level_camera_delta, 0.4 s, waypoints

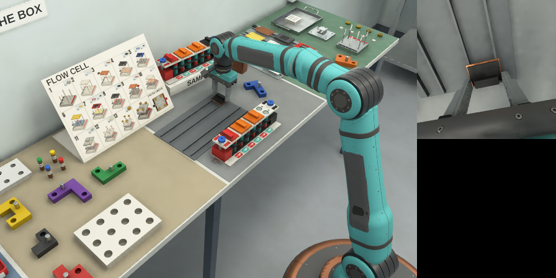R 82 998 1339, 0 100 0, -76 0 65, 52. Camera 1030, 2 68 73, 100 -3 0

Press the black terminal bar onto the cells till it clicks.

R500494500500500500477
